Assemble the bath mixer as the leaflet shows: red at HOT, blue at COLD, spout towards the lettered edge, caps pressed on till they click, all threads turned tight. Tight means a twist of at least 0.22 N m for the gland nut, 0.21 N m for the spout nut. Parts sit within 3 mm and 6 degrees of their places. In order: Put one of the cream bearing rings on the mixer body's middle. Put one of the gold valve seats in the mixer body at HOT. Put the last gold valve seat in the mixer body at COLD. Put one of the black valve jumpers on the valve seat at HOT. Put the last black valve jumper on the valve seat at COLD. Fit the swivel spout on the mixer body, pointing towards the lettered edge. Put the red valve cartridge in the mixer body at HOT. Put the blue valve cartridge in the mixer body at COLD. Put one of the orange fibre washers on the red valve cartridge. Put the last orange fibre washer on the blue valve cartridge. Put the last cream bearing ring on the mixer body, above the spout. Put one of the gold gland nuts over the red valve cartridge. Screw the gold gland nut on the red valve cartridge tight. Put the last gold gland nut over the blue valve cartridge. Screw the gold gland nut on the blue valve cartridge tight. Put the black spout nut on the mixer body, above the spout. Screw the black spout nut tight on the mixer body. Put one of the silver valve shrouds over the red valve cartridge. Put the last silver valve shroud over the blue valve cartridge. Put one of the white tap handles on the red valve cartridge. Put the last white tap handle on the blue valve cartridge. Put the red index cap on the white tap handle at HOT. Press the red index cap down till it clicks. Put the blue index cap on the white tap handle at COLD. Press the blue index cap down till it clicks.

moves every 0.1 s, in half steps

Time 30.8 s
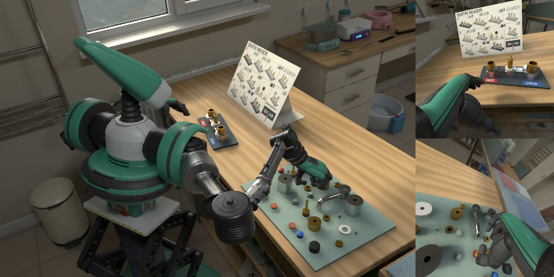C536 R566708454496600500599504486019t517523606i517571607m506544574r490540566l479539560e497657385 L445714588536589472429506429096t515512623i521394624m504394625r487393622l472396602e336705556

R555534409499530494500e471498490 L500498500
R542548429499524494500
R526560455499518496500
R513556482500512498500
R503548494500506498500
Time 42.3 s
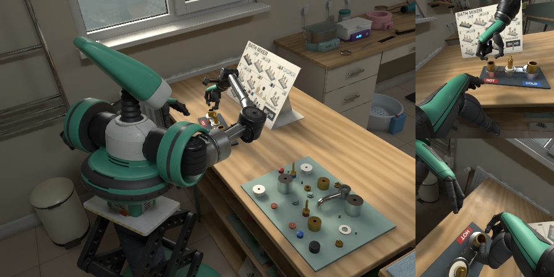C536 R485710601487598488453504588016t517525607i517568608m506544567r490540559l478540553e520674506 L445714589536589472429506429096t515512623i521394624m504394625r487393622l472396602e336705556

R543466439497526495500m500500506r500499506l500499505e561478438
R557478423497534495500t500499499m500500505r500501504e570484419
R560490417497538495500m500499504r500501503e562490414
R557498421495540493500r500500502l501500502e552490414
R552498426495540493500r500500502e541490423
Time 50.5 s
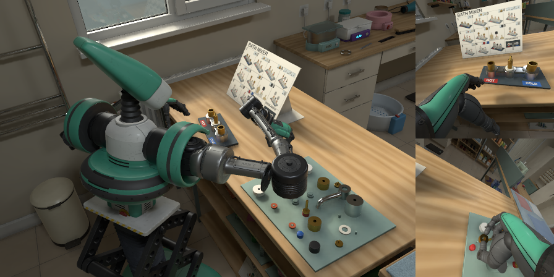C536 R547703509502600499600498509008t518530607i518562608m506544564r490542557l478541552e537663422 L445714588536589472429506429096t515512623i521394624m504394625r487393622l472396602e336705556

R456486555500460500500
R454490554500460498500
R454492554500458498500e512498532
R455494552500458500500e510494530
R453494550500458500500
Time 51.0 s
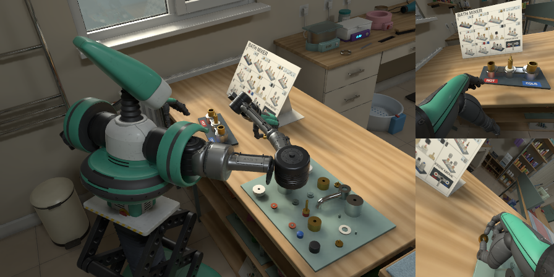C536 R536701523503600499590497544008t518530607i518562608m506544564r490542557l478541552e540663431 L445714588536589472429506429096t515512623i521394624m504394625r487393622l472396602e336705556

R451498548500458500500
R449498550500458500500
R449500550500460500500
R449500552500460500500
R449500552500458500500
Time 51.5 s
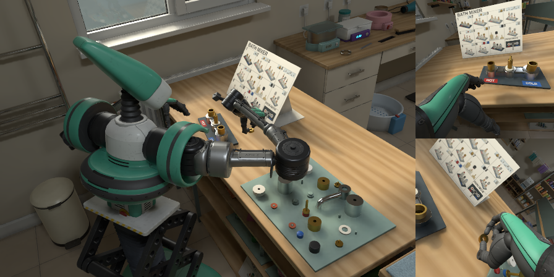C536 R523701536504600500569498572008t518530607i518562608m506544564r490542557l478541552e543664440 L445714588536589472429506429096t515512623i521394624m504394625r487393622l472396602e336705556

R446498553498458500500
R444498555498458500500e505498555
R442498557500460500500
R439500560500460500500
R435500564500458500500
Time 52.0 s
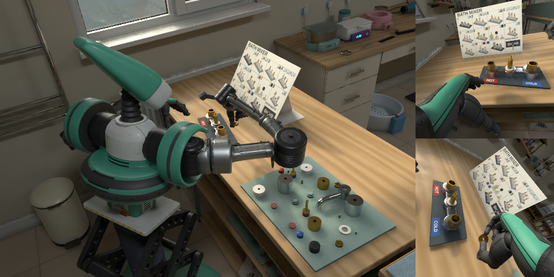C536 R509701550505600499539499592008t518530607i518562608m506544564r490542557l478541552e544664454 L445714588536589472429506429096t515512623i521394624m504394625r487393622l472396602e336705556

R432504567500460500500
R432510567500462500500e488504577
R440520558500468500500e487506567
R456530542500476500500e490510545
R477538523500486500500
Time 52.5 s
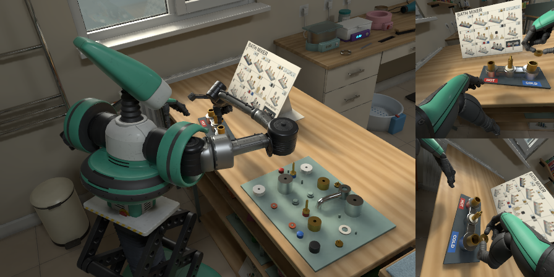C536 R495706564505600499512500599008t518530607i518562608m506544564r490542557l478541552e541666472 L445714588536589472429506429096t515512623i521394624m504394625r487393622l472396602e336705556

R491534509
R498526500
hold
R502502500502500500500
R500498500
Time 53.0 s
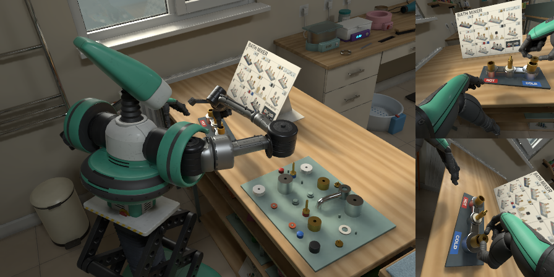C536 R494710565505600500511500599008t518530607i518562608m506544564r490542557l478541552e541669472 L445714588536589472429506429096t515512623i521394624m504394625r487393622l472396602e336705556

hold
R500500500
R502504502
R502510502498500498500
R502512502
R500512500
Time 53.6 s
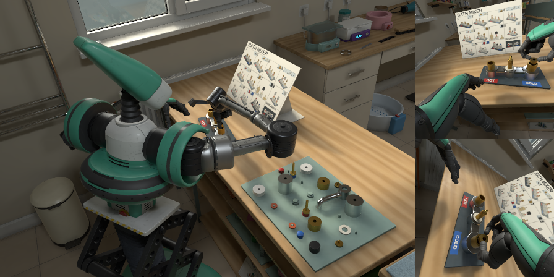C536 R494712565506600499511500599008t518530607i518562608m506544564r490542557l478541552e541669473 L445714588536589472429506429096t515512623i521394624m504394625r487393622l472396602e336705556

R500508500
R500506498
R500502500
R498502500
R498500500499500506500
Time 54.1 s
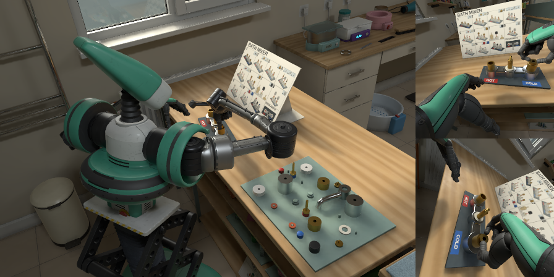C536 R494713565506600499511500599008t518530607i518562608m506544564r490542557l478541552e541670473 L445714588536589472429506429096t515512623i521394624m504394625r487393622l472396602e336705556

R500502498500500512500
R504502501502500518500
R504504501501500522500
R504504499499500520500
R504504499500500514500
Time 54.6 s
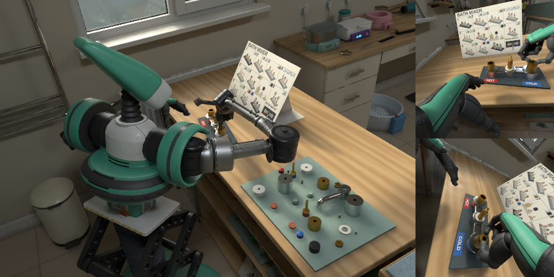C536 R494714565492600499511502599008t518530607i518562608m506544564r490542557l478541552e541672469 L445714588536589472429506429096t515512623i521394624m504394625r487393622l472396602e336705556

R502502500501500508500
hold
hold
hold
R500498500500502500500t500502499i500497499
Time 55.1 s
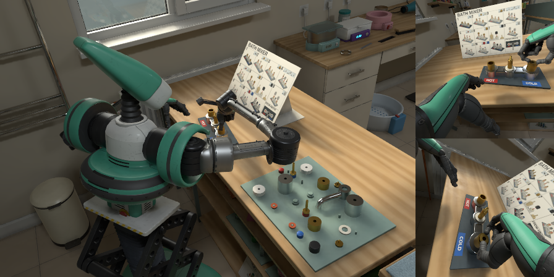C536 R494715565488599500510502599008t518530607i518562608m506544564r490542557l478541552e542672468 L445714588536589472429506429096t515512623i521394624m504394625r487393622l472396602e336705556

Rt500501500i500499500
Rt500499500i500501500
R500496500t500498500i500502500
R500480500500498500500t500497500i500503500
R500466500t499493501i499508500m500499504r500499503l500499502
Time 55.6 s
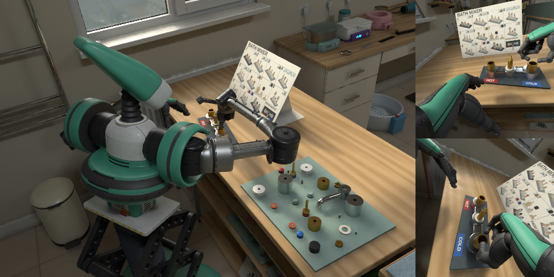C536 R495712565488599500511502599012t518527607i518564609m506544564r490541557l478541552e542672468 L445714588536589472429506429096t515512623i521394624m504394625r487393622l472396602e336705556

R498470498t499494499i499508499m500500506r501497503l501497503
Rm500499507r500499506l501498505
Rt500499499m500500506r500500504
Rr500500503l500500503
Rr500500502l500500503
Rt500500501i499501502l500500502
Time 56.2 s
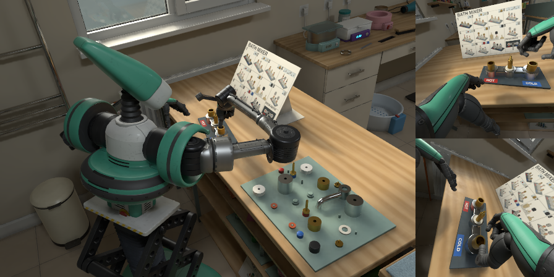C536 R494710565488599499510502599020t517522607i517571608m506544574r490540564l479539559e542671468 L445714588536589472429506429096t515512623i521394624m504394625r487393622l472396602e336705556

Rt500495508i498507510
Rt502483516i498520516r500500501
Rt500472515i499527513
Rt499472508i500522506
Rt498483501i501510501
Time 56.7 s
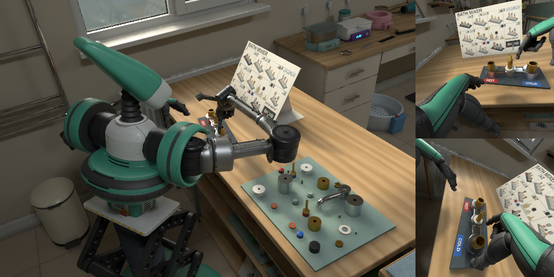C536 R494710565488599499510502599066t517492624i515602625m506544574r490540566l478539559e542671468 L445714588536589472429506429096t515512623i521394624m504394625r487393622l472396602e336705556

Rt498494499i501505499
Rt499497499
Ri500503499
hold
hold
R509482495500502498500t500505502i500494502
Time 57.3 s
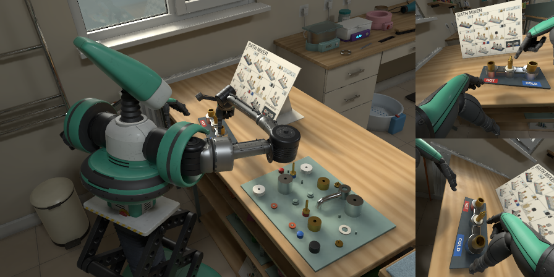C536 R494710565488599499511502599072t516488623i515606624m506544574r490540566l478539559e542671468 L445714588536589472429506429096t515512623i521394624m504394625r487393622l472396602e336705556

R520468485500504498500t500512502i500488502
R541464465500506498500t500516501e508478455
R560476448498508500500i500489500e509480431
R576488434498510498500t500510500i500490500e508484408
R585498427498512498500t500511500i500489500
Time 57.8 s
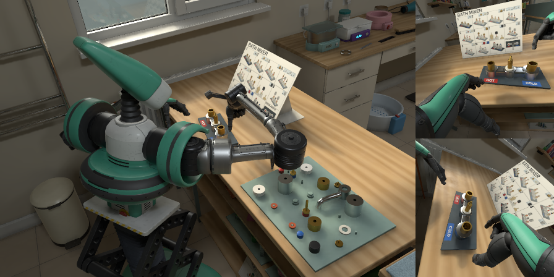C536 R508704554490599500517502598044t516506625i515587626m506544574r490540566l479539559e544667455 L445714588536589472429506429096t515512623i521394624m504394625r487393622l472396602e336705556

R587504423498514498500t500514500i500489500
R589502423496516497500t500511500i500490500
R587504423496516497500t500510500i500489500
R589504423497516495500t500508500i500488500
R587506423499518496500t500509500i500494500
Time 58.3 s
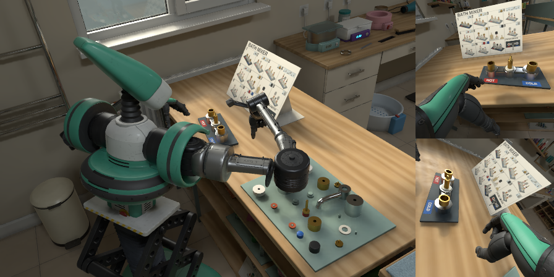C536 R530705534492600500531503595019t515523625i515570626m506544574r490540566l479539559e540665429 L445714588536589472429506429096t515512623i521394624m504394625r487393622l472396602e336705556

R587504423499518496500t500503500i500494500
R589504423499518496500t500504500
R589504423499520496500t500502499i500494499r500501500
R589504423499520496500t500507498i501491498m500500497r500501498l501501498
R589504423499520496500t499501500i499500500m500500501r500500501l501500500e464494451
